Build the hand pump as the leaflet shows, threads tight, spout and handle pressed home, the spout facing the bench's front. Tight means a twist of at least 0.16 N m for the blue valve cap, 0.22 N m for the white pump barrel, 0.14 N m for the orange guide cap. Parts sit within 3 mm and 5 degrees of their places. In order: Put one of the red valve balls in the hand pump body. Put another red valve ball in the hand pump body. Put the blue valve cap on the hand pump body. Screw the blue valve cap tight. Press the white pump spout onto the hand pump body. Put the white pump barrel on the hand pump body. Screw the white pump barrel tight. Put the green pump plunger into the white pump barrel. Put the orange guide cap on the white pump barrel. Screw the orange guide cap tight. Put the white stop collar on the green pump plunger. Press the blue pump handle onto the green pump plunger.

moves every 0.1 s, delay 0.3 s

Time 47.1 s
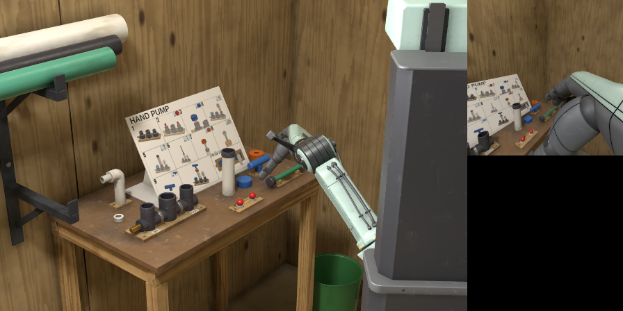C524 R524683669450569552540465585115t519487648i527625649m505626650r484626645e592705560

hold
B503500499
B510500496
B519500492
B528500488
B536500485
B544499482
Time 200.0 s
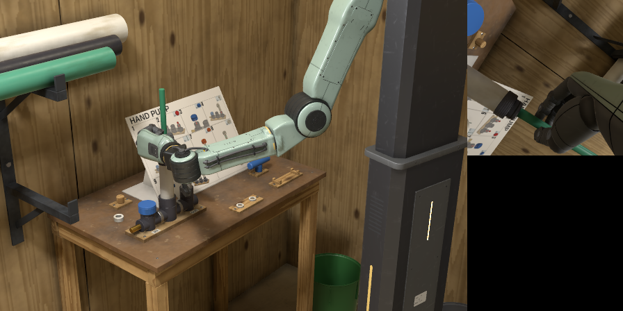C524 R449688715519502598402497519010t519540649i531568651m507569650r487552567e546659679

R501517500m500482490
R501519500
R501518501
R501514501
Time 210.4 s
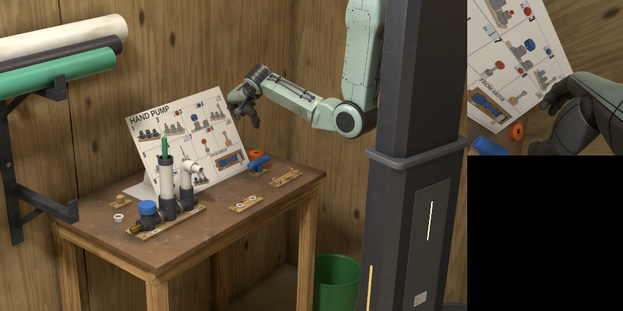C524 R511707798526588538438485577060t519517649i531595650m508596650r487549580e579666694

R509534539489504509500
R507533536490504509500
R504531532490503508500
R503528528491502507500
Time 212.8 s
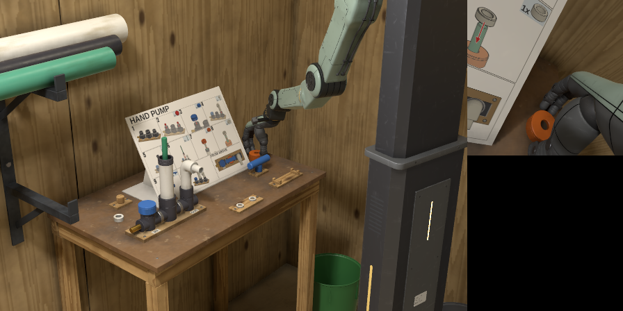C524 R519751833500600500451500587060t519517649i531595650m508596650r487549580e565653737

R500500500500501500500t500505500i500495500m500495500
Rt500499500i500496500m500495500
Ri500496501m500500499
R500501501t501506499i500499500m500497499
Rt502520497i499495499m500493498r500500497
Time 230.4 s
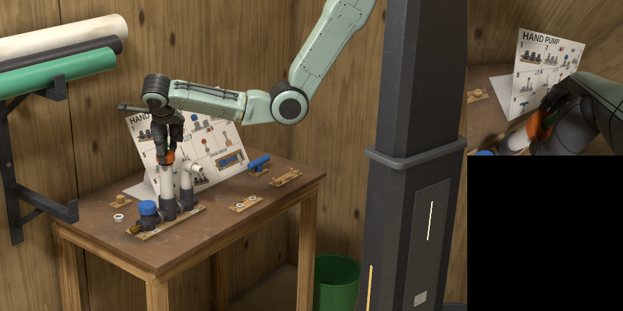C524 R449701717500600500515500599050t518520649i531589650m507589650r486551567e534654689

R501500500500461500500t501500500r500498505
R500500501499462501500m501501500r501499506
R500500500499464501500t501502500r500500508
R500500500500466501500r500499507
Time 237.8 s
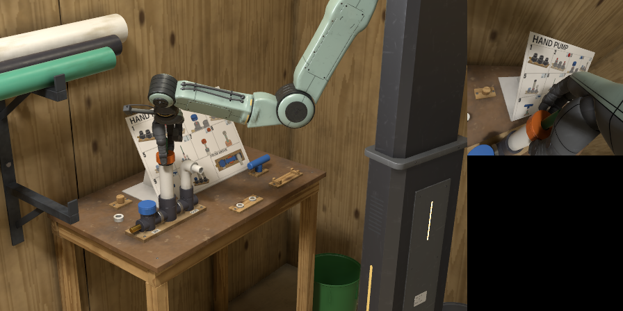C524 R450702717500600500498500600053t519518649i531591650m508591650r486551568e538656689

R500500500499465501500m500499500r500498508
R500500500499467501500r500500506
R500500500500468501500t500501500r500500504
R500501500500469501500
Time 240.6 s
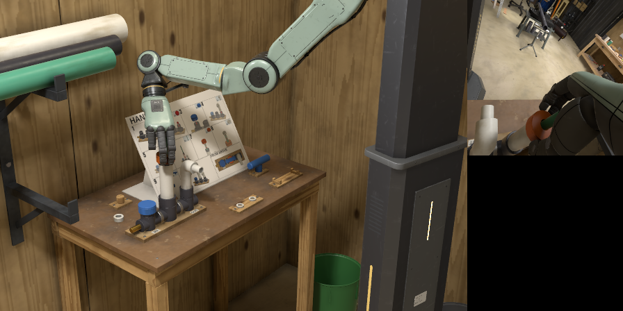C524 R450702716500600500517500401055t519519649i531593650m508593650r486548579e520641715

R500500501500503500500t500506499i499498500m500498499
R500500500500509500500t502523495i499491498m500491496r500501498
R500500500500517500500t504540488i498482495m499482493r500500496
R500501500500526500500t505546484i498478494m499479492
R500500499500534500500t504544485r500500497
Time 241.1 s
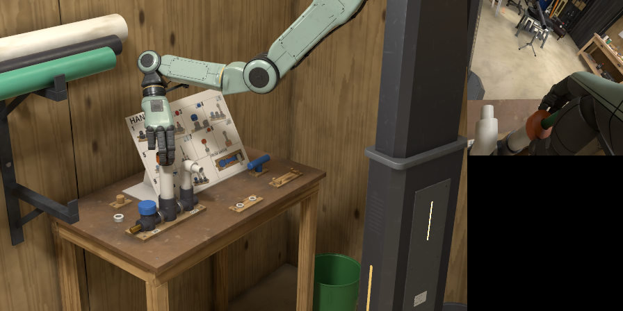C524 R450702717500600500515500401049t519520649i531589650m508589650r486548579e520642715

R500500499501537500500i498477495m500478493r500500497
R500500499500537501500t503539488i498480495m500480494r500500497
R500500499500537501500t503533491i498483497m500484496r500501497
R500500499500538500500t503526494i498488498m499488497r500501497
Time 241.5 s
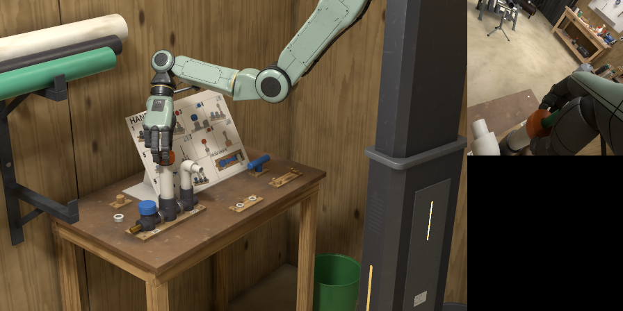C524 R450702717501600500476500403045t520524648i531588650m508588649r486548575e530649714

R499500499500538500500t502518497i498491499m499491498r500501497
R499501500501537500500t502513498i499494499m500493499r500501497
R499501500501535500500t501511498i499495499m500495499r500501497
R500500500501533501500t501510499i499496499r500501498
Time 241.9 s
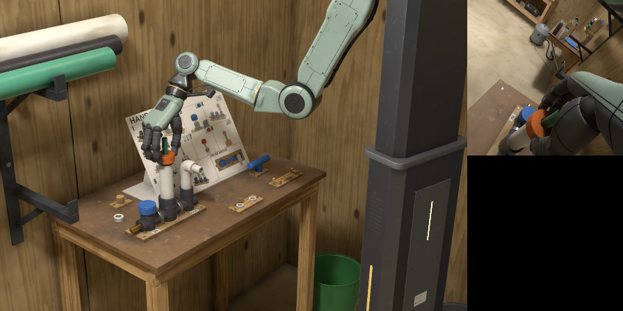C524 R450702717501600499427500432046t519523649i531588650m508588650r486549572e546658707

R500500500501532501500t501514498i499494499m500494499r500501499
R500500500501531500500t502521496i499491498m500491497
R500500500501530500500t502528493i499488497m500488496
R500501500500530500500t502527494
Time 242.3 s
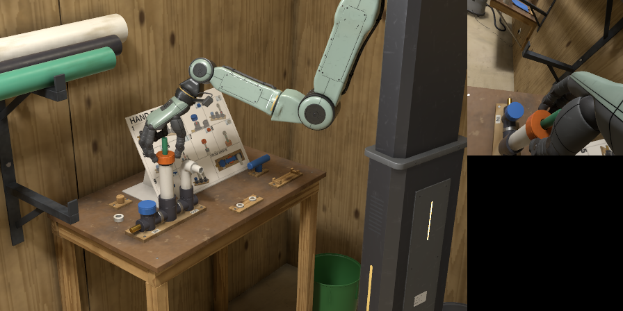C524 R450702717500600499402500480047t519521649i531588650m508588650r486551568e557663700

R499500500500530500500t502529493i498487497m499487496
R499500500501530500500
R499500500501531500500
R499500501500532499500
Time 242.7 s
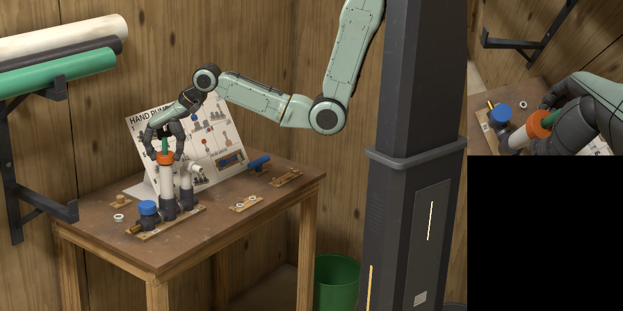C524 R450702717500600499404500527046t519522649i531587650m508588650r486551568e562664695

R499500501500533499500
R500500501500534499500
R500500501500536499500
R500500501500537499500
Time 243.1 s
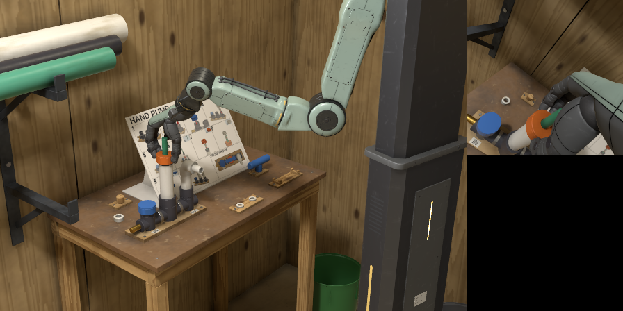C524 R450702717500600500427500569046t519522649i530587650m507587650r486551568e559663693

R500500501500537499500
R500500501500536499500
R500500501500529499500
R500500501500520499500
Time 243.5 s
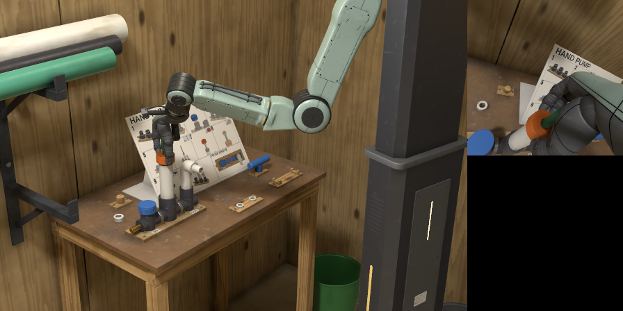C524 R450702717499600499474500596046t519522649i530587650m507587650r486551568e547660690

R500499501500511499500
hold
Rt504528494i499487498
hold
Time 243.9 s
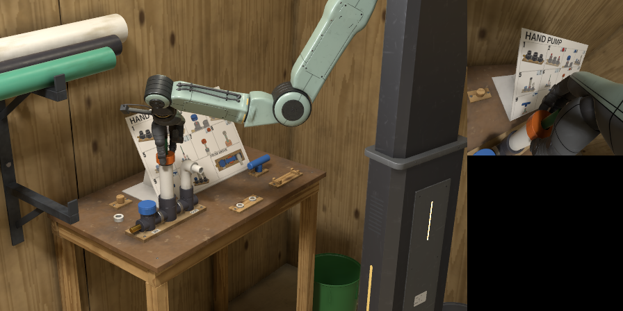C524 R450702717499600500517500598046t518522649i530587650m507587650r486551568e535655689

Rt503520497i499491499m500491498
R500500501t500506499i500497499m500497499
R500500501500499499500t499500500i500501500m500501500
R500500501500498499500
R500500500499496500500t500501500i500501500m500501500
R501500500499490500500t500500499i500502500m500501500
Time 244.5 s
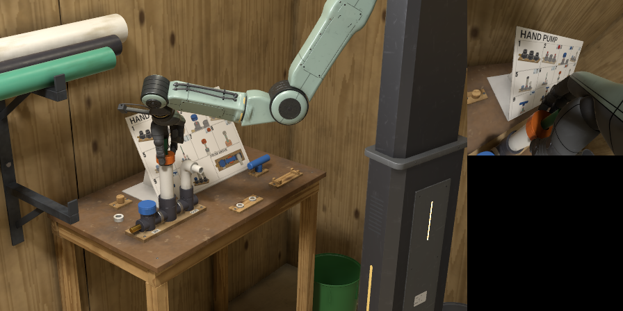C524 R450702717499600500521500598047t518521649i531587650m507588650r486551568e534654689

R501500500500482500500t500498500i500504500m500504500
R500500500500471500500t500497500
R500500500500463500500i500502500
R501500500500461500500t501500500r500498504
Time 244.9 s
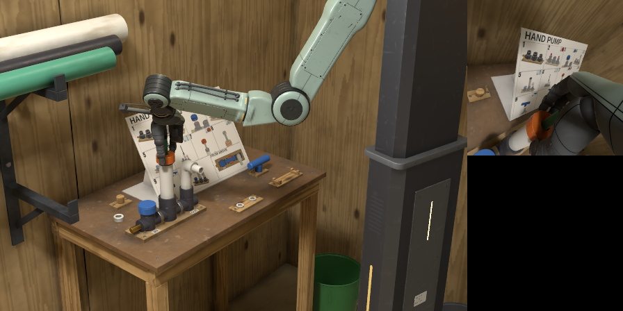C524 R450702717500600500512500599050t518520649i531589650m507589650r486551568e536655689

R501500500500462501500t501501500r500497507
R500501500500464501500i500501500m501500500r500497508
R500501500500466501500t501501500r500499507
R500500500499468501500r500500505
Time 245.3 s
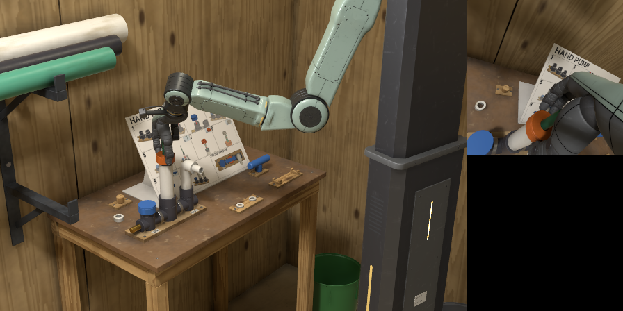C524 R450702717501600500462500592056t518517649i531592650m507593650r486551568e549661691

R500500500499469500500
R500500500500469500500t500501500
R500500500500470501500r500500501
R500500500499470501500
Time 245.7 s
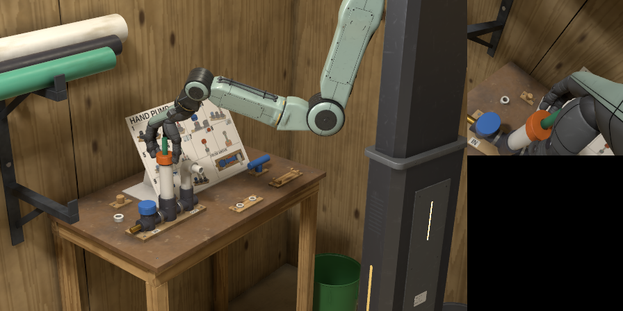C524 R450702717500600500420500560056t519518649i531593650m508593650r486548578e560664693

R500500500499470500500
R500500500499469500500
R500500500499468500500
R500500500500468500500
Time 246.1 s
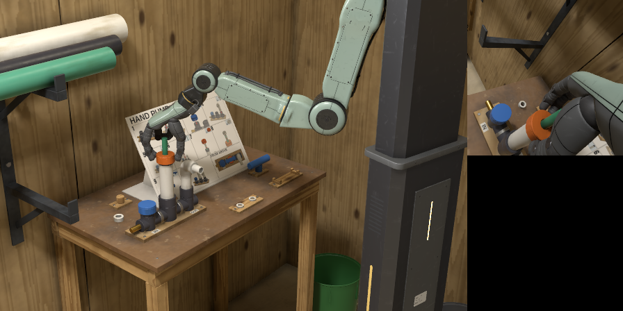C524 R450702717500600500401500517055t519519649i531593650m508593650r486548580e562664696

R500500500500466500500
R500500500499464499500
R500500501499462499500
R500500501500460499500
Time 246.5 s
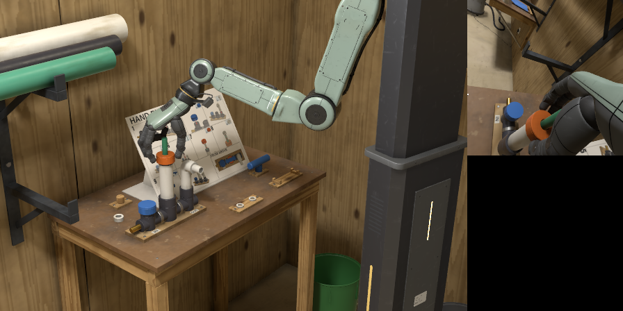C524 R450702717500600501405500468055t519519649i531593650m508593650r486548580e556662701

R500500500500459499500
R501500500499459499500
R501500500499459499500
R500499499500461499500
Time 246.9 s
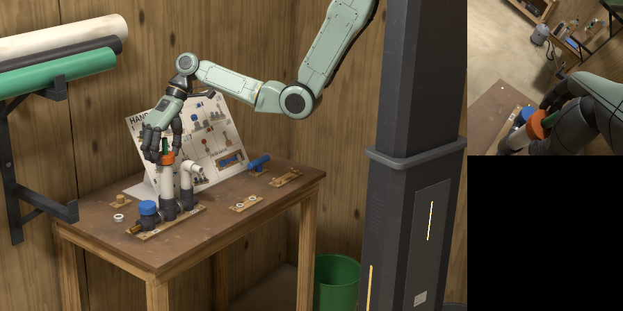C524 R450702717500600500439500421055t519519649i531593650m508593650r486548580e542656709

R500499499500468499500
R501499500500478499500
R501499500500489499500
hold
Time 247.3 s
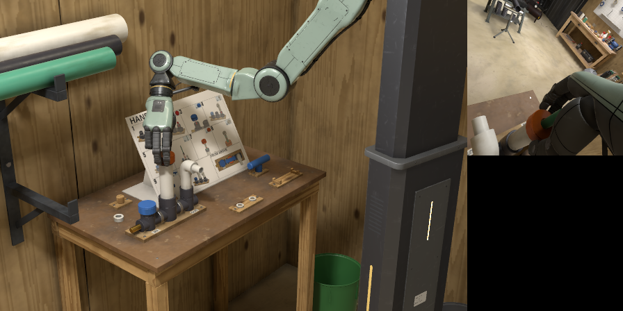C524 R450702717499600500497500400055t519519649i531593650m508593650r486548580e525646715

hold
hold
R500501500t500502500i500498500m500498500
R500501500501501500500t500505500i500495500m500495500
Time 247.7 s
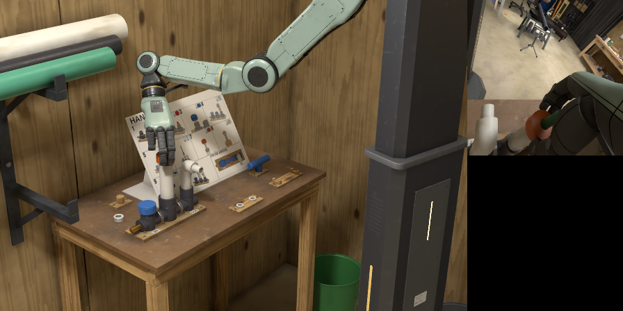C524 R450702716500600499517499402055t519519649i531593650m508593650r486548580e519641715

R500500500501502500500t500505500i500495500m500495500
R501500500500503500500t500501500i500499500m500499500
R501500500500509500500t502521496i499491498m499491497r500501498
R500500500500517500500t504542487i498481495m499481493r500500496
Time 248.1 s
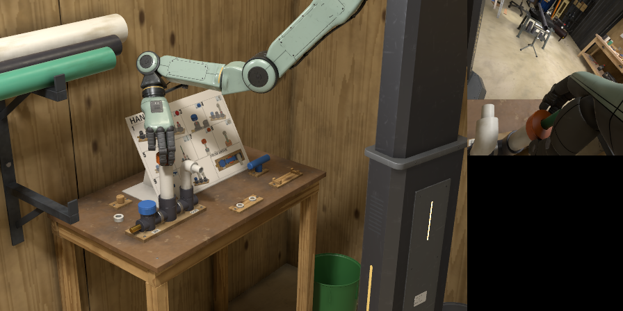C524 R450702717500600500517500401052t519520649i531591650m508591650r486548580e520641715

R500500500500526501500t506554478i497474492m499474490
R500500499500534501500t506550481i498476494m499477492r500500496
R500500499500537500500t505547483m499476492r500500497
R499500499500537500500t504542486i498479495m500479493r500500497
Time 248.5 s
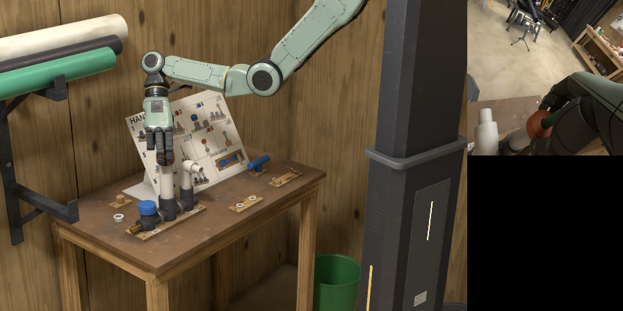C524 R450702717501600500502500400045t519523648i531588649m508588649r486549578e523644715

R499500499500537501500t504535490i498482496m500482495r500501497
R499500499500538501500t503528493i498487497m500486496r500501497
R499500499500538500500t502521495i498490498m500490497r500501497
R499500500501537500500t502513497i498494499m500494498r500501497
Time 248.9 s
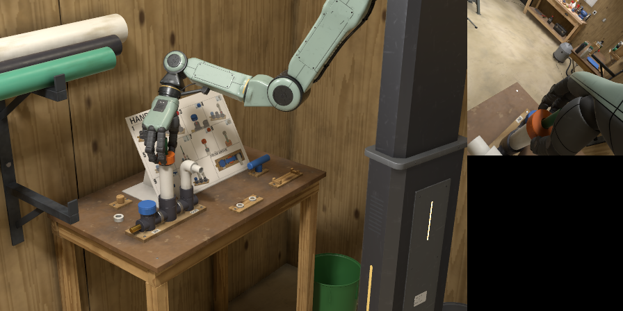C524 R450702717501600500450500414044t519524649i532587650m507588649r486548573e538654711

R499500500501535501500t502510499i499496500m501495499r500501497
R499500500501533501500t502511499r500501498
R500500500501532500500t502520497i499492499m500492498r500501499
R500500500501531500500t503529493i498488497m499487496r500501500
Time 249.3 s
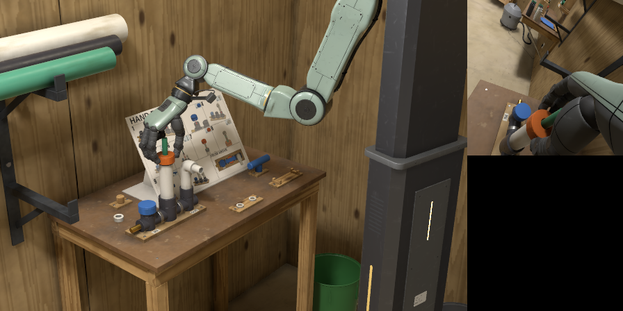C524 R450702717501600499410501456046t519523648i531588650m508588649r486550570e552661703

R500500500501530500500t503527494m499488497
R499500500501530500500t503526494
R499500501500530500500t502525495m500488497
R500500501500530500500t502524495i499488498
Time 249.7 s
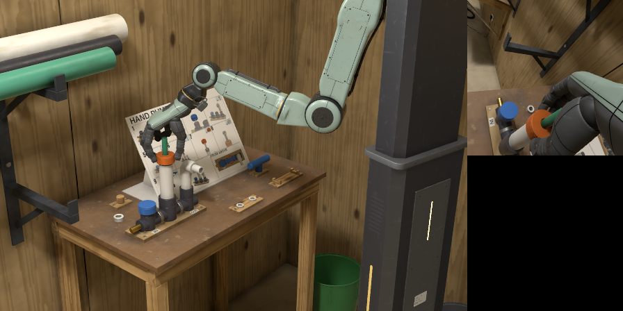C524 R450702717500600500400500504046t519523649i531587650m508588650r486551568e561664697

R500500501501531500500
R499500501501532500500t502523495i499489498m500489497
R499500501500533500500t502522495
R500500501500534499500t502521496i498490499m500490498
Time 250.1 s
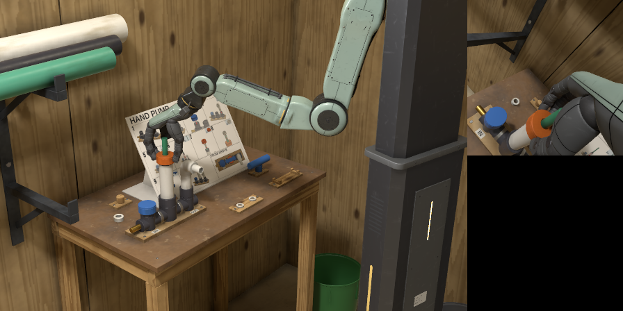C524 R450703717500600499413500549045t519523649i531587650m508588650r486551568e562664694

R500500501500535499500i498491498
R500500501500537499500m500491497
R500500500500538499500t501519496i499492498m500492497
R500500500500536499500t501518497m500493498
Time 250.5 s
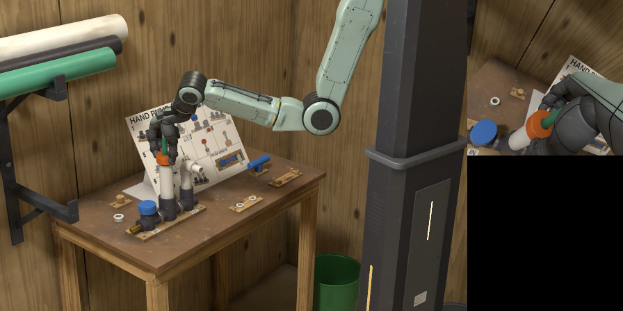C524 R450703717500600500448500585046t519522649i531587650m508587650r486551568e554662692

R500500501500528499500t502519497m500491498
R500500501500520499500t503523495i499490498m500490497
R501499501500511499500
hold
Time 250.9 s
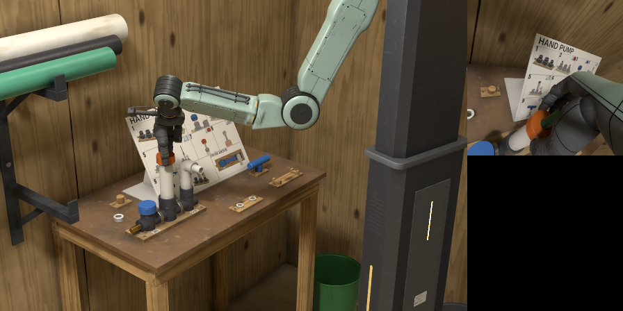C524 R450703717499600500502500600046t519522649i531587650m508588650r486551568e539657689

R500500501
hold
R500500501499499500500t502516497i499493499m500493498
Rt500505500i500498500m500498500
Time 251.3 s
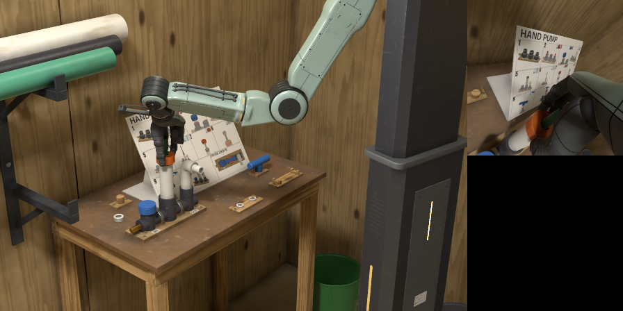C524 R450703717500600501521499598045t519522649i531587650m508587650r486551568e534654689

Rt500499500i500501500m500501500
R500500500499498500500
R500500500500496500500i500501500m500501500
R500500500500490500500t500500499i500501500m500501500
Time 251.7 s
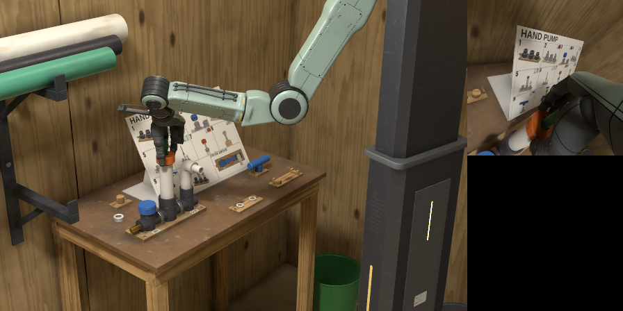C524 R450703717500600500520500598047t519521649i531587650m508588650r486551568e534654689

R501500500500482499500t500498500i500503500m500504500
R501500500500471500500t500496500i500504500m500505500
R500500500500463500500m500503500
R501500500500461500500t501500500r500498504
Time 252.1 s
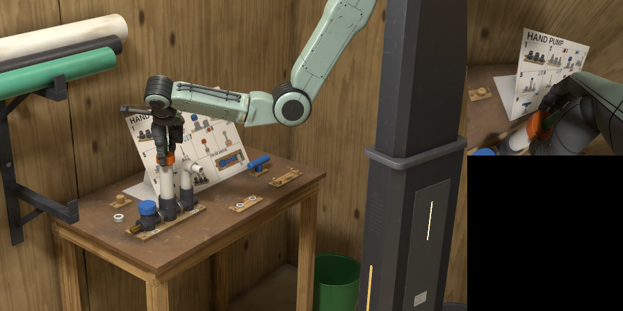C524 R449703717500600500509500600051t519519648i531589650m508590650r486551568e536655689

R501500501499462501500r500497507
R500501500499464501500t500502500r500497508
R500501500500466501500t500502500r500499507
R500500500500468501500r500500505
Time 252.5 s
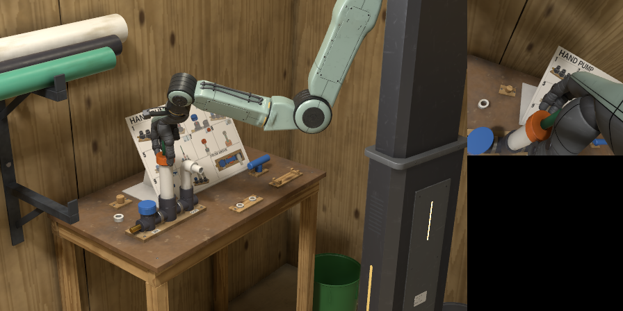C524 R450702717501600500455500589057t519517649i531592650m508593650r486550570e549661691

R500500500499469501500i499501500
R500500500499469500500
R500500500500470500500
R500500500500470501500
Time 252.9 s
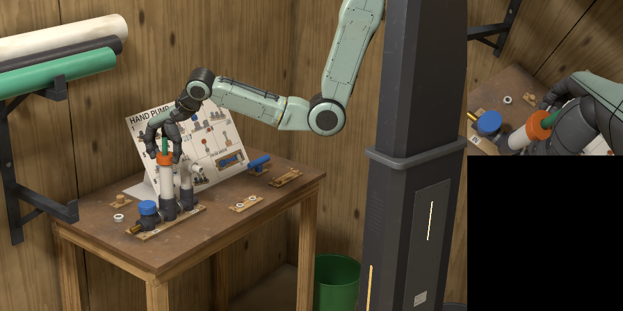C524 R450702717500600500417500555055t519519649i531592650m508593650r486548579e560664693

R500500500499470500500
R500500500499469500500
R500500500499468500500
R500500500499468500500
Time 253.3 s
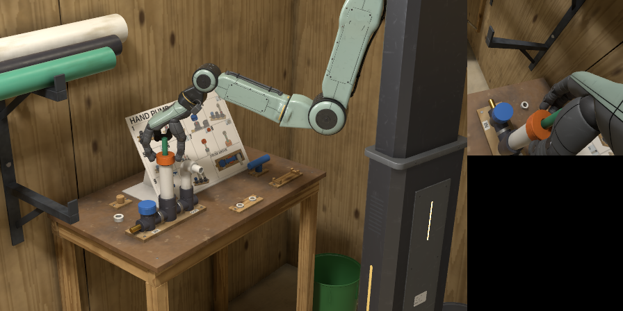C524 R450703717500600501401500511055t519519649i530593650m508593650r486548579e562664696

R500500500499467500500
R500501500500464500500
R500500500500462499500
R500500500500460499500
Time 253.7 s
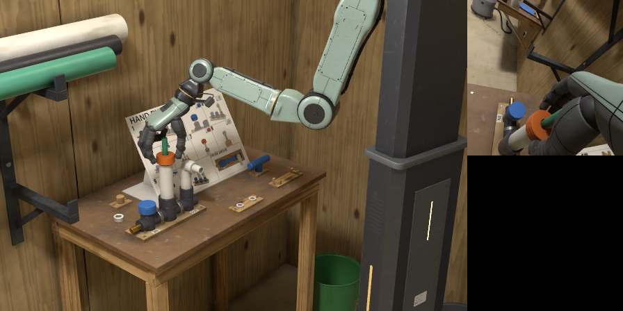C524 R450703717500600500407500462055t519519649i530593650m508593650r486548579e556662701

R500500501499459499500
R501500500499459499500
R501499500500459499500
R501499500500460499500
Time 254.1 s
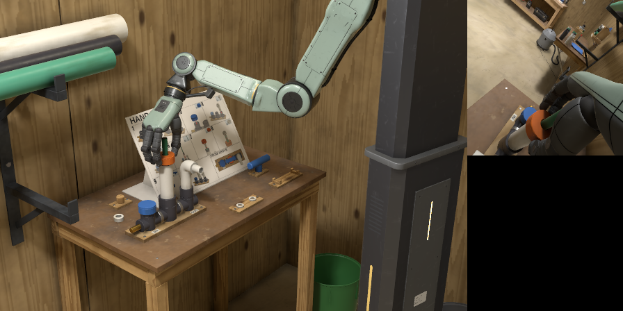C524 R450703717499600501445500417055t519519649i530593650m508593650r486548579e543656709

R501499500500468499500
R500500499500478499500
R501500499500489499500
R501499500
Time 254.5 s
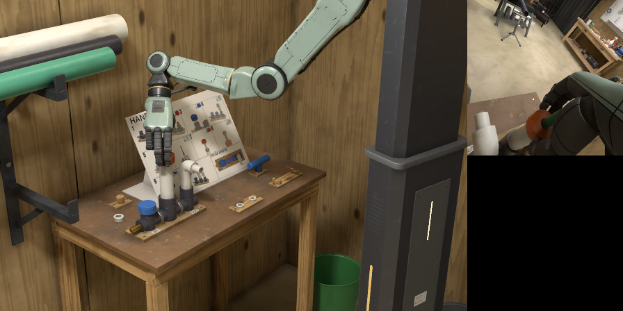C524 R450703717499600499503499400055t519519649i530593650m508593650r486548579e526646715

hold
hold
Rt500502500i500498500m500497500
Rt500505500i500495500m500494500
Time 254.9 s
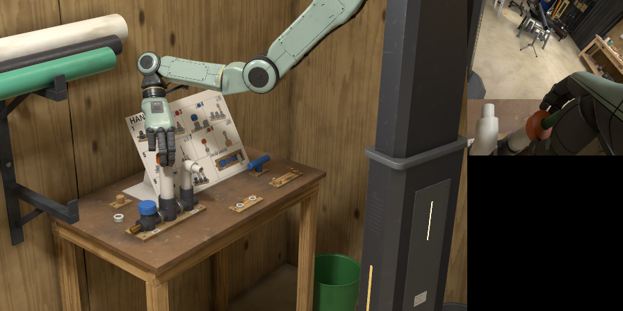C524 R450703716500600499517499401055t519519649i530593650m508593650r486548579e520641715

R500500500501501500500t500505500
R500500500501504500500t500499500i500495500m500494500
R500500500500510500500t500499500i500495500m500499500
R500500500500516500500t501510498i500497499m500496498r500500499
R500501501500525500500t502521496i499493498m500492497r500500497
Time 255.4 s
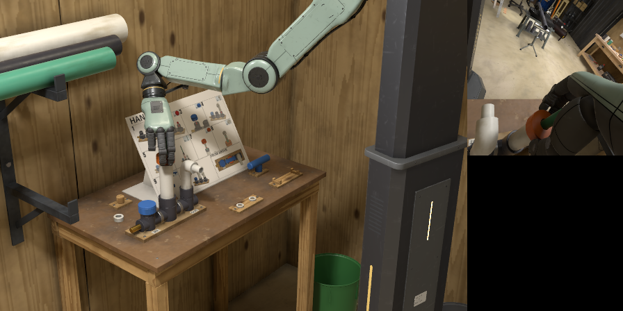C524 R450703717500600500516500401049t520521649i530589650m508589650r486548579e520641715

R500501501500533500500t502528494i499490498m500488496r500500496
R500500500500536501500i499489498
R500500500500536501500i499487498m500487497r500500497
R500500499500536500500r500500497
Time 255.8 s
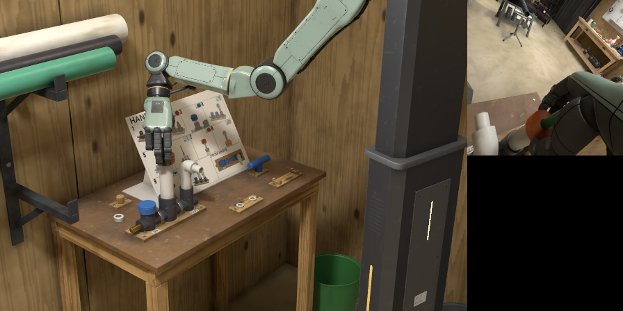C524 R450703717501600500491500400046t520522648i531588650m508587650r486548578e526646714

R500500499500536500500m500487496r500501497
R500500500500536501500r500501497
R500500500501536500500
R500500500501535500500t503526494r500501497
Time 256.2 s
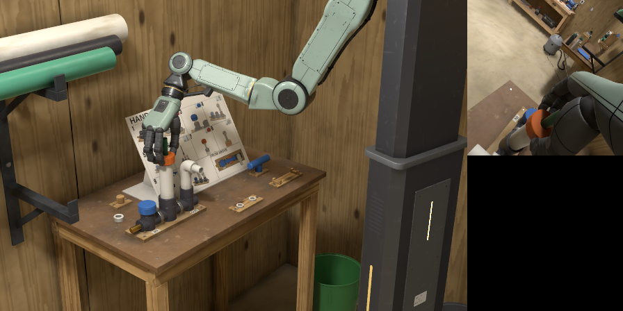C524 R450703717501600500439500421045t519523648i531587650m508587650r486548574e542656709

R500500500500533500500
R500500500500532500500
R500500500501531500500r500501498
R500500500501530500500
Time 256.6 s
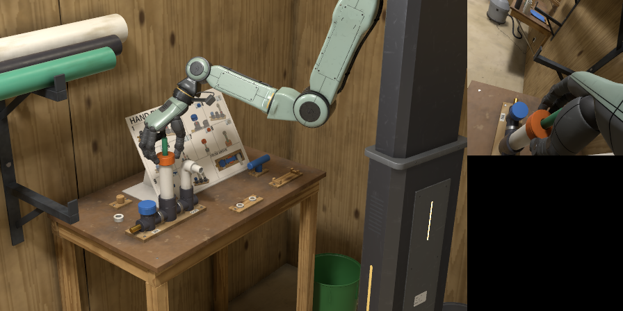C524 R450703717500600500406500465045t519523648i531587650m508587650r486550570e555662702

R500500500501530500500
R500500500501530500500
R500500500500530500500
R500500500500530500500
